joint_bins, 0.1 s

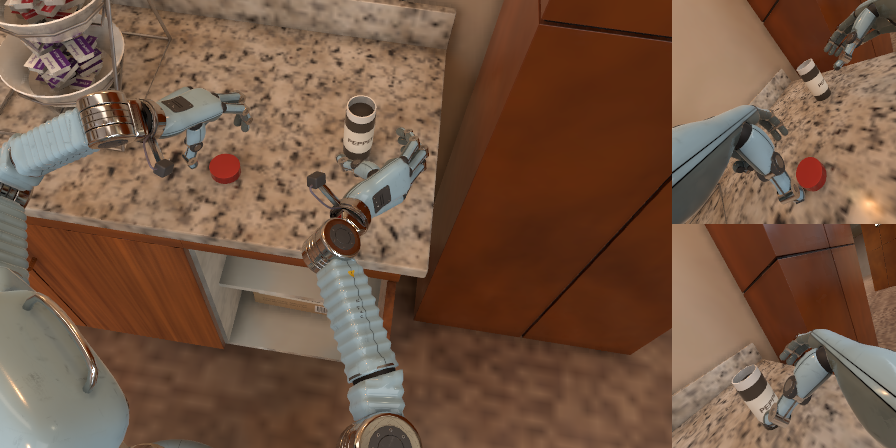R joints 86 24 -61 82 13 -50 135, 710 198 1028, 20 88 -42, 98 -20 5, 100, tips 16 30 127, 25 147 128, 6 148 127, -11 148 122, -28 151 106. L joints 20 74 23 126 59 -93 42, 499 376 1014, 0 0 -100, -97 -22 0, 100, tips 16 -31 126, 26 -147 127, 6 -147 127, -9 -63 72, -21 -61 63. Torso joints 296. Camera 263 -251 1841, 32 39 -86, 81 -59 4

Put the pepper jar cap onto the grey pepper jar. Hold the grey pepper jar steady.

126 124 128 123 121 132 133 236 128 128 128 128 128 128 128 128 128 128 128 128 128 128 128 127 127 126 129 125 129 130 237 128 128 128 128 128 128 128 128 128 128 128 128 128 128 128 128
